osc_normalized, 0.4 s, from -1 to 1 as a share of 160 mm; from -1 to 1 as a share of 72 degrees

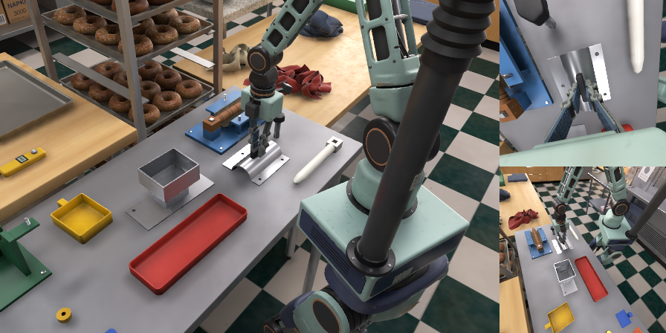R 412 64 57, -1 0 -100, -93 -36 1, 13. Base. Camera -368 606 822, 63 -41 -66, -52 -86 5

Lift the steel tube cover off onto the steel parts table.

[-0.001, 0.000, -0.006, 0.000, 0.000, 0.000, 0.58, 0.000, 0.000, 0.000]
